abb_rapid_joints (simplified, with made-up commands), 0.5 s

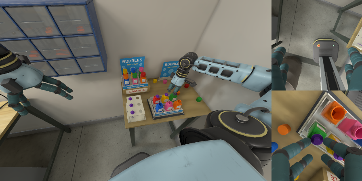R joints 66 98 -73 117 -90 82 88, 358 -440 118, 0 1 -100, -35 94 1, 21, tips 19 -18 131, 19 19 131, -19 16 131, -19 -16 131. L joints 119 44 -94 105 -66 100 -27, 423 153 316, 0 0 -100, 0 -100 0, 112, tips 19 66 131, 19 -66 131, -19 -66 131, -19 66 131. Torso joints 660. Base. Camera 122 -37 576, 58 -30 -76, -46 -89 0
T_ROB_R: MoveAbsJ [66.2,98.4,-73.4,116.6,-89.6,81.9,88.5], v10, fine, tool0;
T_ROB_R: g_MoveTo 21.2;
T_ROB_R: Set_thumb [18.6,-18.1,131.2];
T_ROB_R: Set_index [18.6,19.3,130.9];
T_ROB_R: Set_middle [-18.6,16.4,130.7];
T_ROB_R: Set_ring [-18.6,-16.1,130.5];
T_ROB_L: MoveAbsJ [118.8,43.8,-93.6,104.9,-65.5,100.4,-27.3], v10, fine, tool0;
T_ROB_L: g_MoveTo 111.7;
T_ROB_L: Set_thumb [18.6,66.1,131.0];
T_ROB_L: Set_index [18.6,-66.1,131.1];
T_ROB_L: Set_middle [-18.6,-66.1,131.0];
T_ROB_L: Set_ring [-18.6,66.1,131.0];
Set_torso [659.5];
Set_base [0.0,0.0,0.0];

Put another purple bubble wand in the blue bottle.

T_ROB_R: MoveAbsJ [69.0,96.3,-68.3,119.7,-87.4,89.0,91.6], v80, fine, tool0;
T_ROB_R: g_MoveTo 25.4;
T_ROB_R: Set_thumb [18.6,-20.8,131.2];
T_ROB_R: Set_index [18.6,21.3,131.1];
T_ROB_R: Set_middle [-18.6,21.2,130.7];
T_ROB_R: Set_ring [-18.6,-21.1,130.6];
Set_base [0.0,0.1,0.0];
